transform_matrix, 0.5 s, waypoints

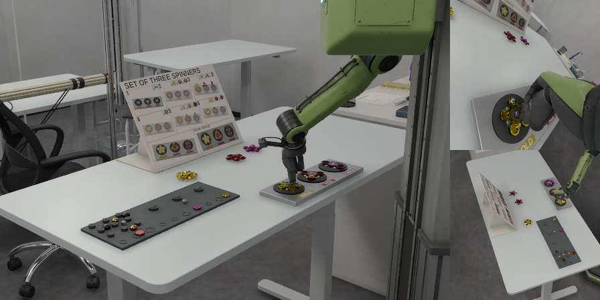R 123 -527 28, -14 0 -99, -4 -100 0, 0, tips 17 40 105, 19 52 107, 7 44 74, -10 40 66. Camera 283 1114 668, 2 -95 -32, -100 -2 0
matrix: 0.990 -0.036 -0.140 0.123 -0.036 -0.999 0.003 -0.527 -0.140 0.002 -0.990 0.028; gripper: 0.000; thumb: 0.017 0.040 0.105; index: 0.019 0.052 0.107; middle: 0.007 0.044 0.074; ring: -0.010 0.040 0.066

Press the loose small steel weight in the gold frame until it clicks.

matrix: 0.988 -0.036 -0.148 0.121 -0.035 -0.999 0.011 -0.529 -0.149 -0.006 -0.989 0.021; thumb: 0.017 0.043 0.107; index: 0.019 0.051 0.107
